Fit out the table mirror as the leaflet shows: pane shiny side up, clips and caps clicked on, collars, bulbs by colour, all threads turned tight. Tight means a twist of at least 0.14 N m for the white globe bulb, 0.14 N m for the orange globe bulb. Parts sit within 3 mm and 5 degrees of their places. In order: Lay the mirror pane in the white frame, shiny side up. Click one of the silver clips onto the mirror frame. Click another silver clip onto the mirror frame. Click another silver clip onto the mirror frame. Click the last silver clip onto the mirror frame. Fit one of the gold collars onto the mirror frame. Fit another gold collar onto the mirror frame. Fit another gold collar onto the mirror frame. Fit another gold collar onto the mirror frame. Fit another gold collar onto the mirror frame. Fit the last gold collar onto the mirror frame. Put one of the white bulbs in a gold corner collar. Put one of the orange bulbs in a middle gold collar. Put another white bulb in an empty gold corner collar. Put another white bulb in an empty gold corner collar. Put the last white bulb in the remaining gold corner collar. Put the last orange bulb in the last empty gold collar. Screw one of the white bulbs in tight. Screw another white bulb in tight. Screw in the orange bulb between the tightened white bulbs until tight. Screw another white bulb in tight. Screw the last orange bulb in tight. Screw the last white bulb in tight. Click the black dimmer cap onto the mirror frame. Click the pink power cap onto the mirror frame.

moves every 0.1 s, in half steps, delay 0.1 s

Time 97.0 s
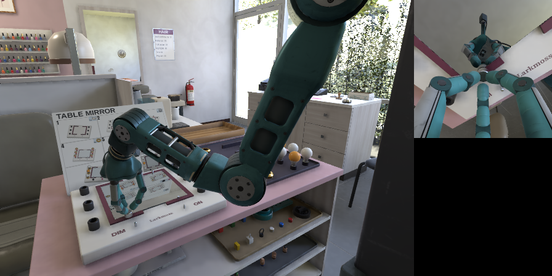C517 R445590388500600500579500439008t500488653i511506653m490506653e518556361

Rt500505500i495497500m505497500
Rt500505500i495497500m505497500
Rt500502500i498499499m502499499
Rt500505498i493496496m507496496
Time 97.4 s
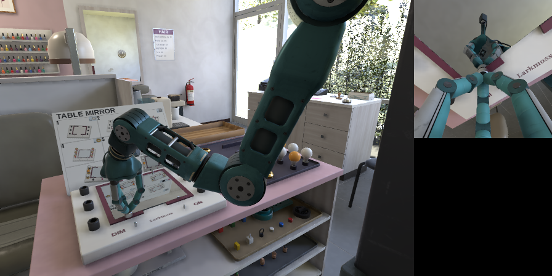C517 R445590388500600500579500439000t500492653i507504653m494504654e518556361

Rt500506497i493496496m508496496
hold
Rt500505498
hold
R500502500
R500506500
R500510500
R500512500
R502514501t500504497m506496496
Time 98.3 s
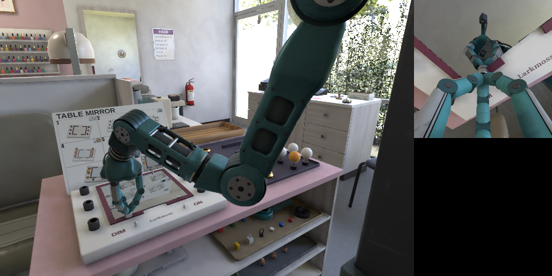C517 R444591388500600500579500439000t500492653i507504653m494504654e518556361

R502516501t500508496i489494494m511494494
R500516500t500513493i483490489m517490489
Rt500515492i481489487m519489487
R501514503t500514492
R501508503
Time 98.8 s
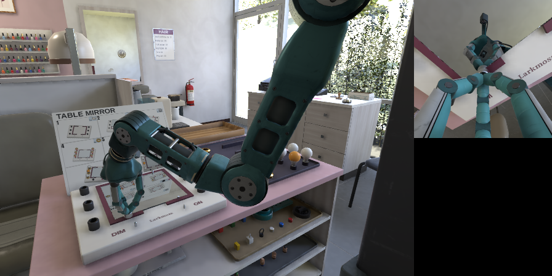C517 R444591388499600500579501439000t500493653i506503653m494503653e518556361

R501502503i482490488
R501496503
R501492503t500509495i487493492m513493492
R500492500t500503498i495497497m505497497
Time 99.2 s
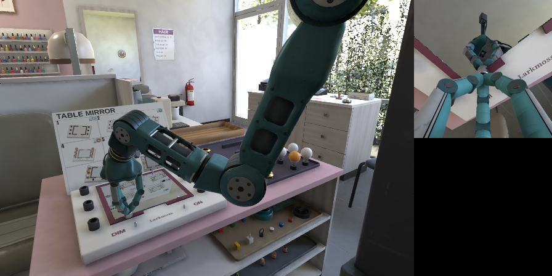C517 R444590388500600500579500439000t500493653i506504653m494503653e518556361

hold
Rt500503498i495497497
R500500500
Rt500503498i496498497m504497497
Rt500496500i502501499m498501499
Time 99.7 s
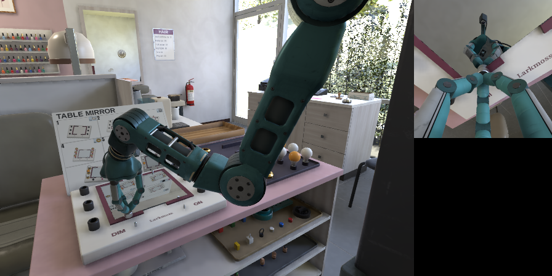C517 R444590388500600500579500439000t500492653i507504653m494504653e518556361

Rt500487500i511507500m488507500
Rt500483500i515509500m485509500
Rt500487500
Ri507504500
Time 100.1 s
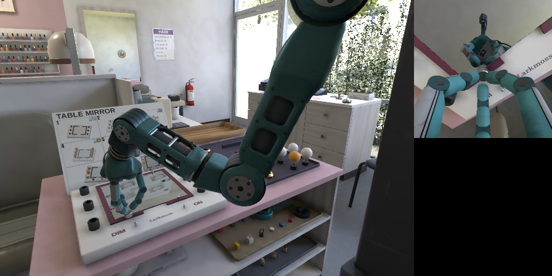C517 R445590388500600500579500439025t500478652i517510652m483510653e518556361

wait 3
Rt500501500m501500500
hold
hold
R500510500
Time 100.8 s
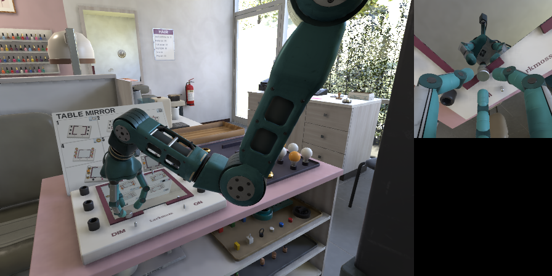C517 R445590388500600500579500439033t500476652i522512652m479512653e518556361

R500518500
R500520500
R500514500
hold
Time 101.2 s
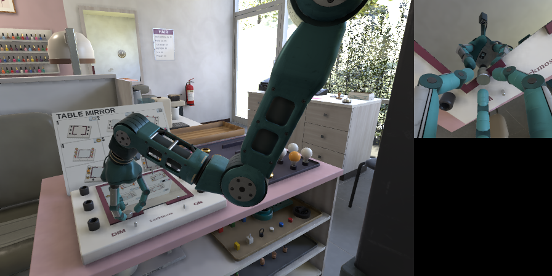C517 R444593388500600500579500439033t500476652i522512652m479512653e518556360

R502504501
hold
hold
Rt500503500i498499500m503498500
Rt500505500i496498500m505497500
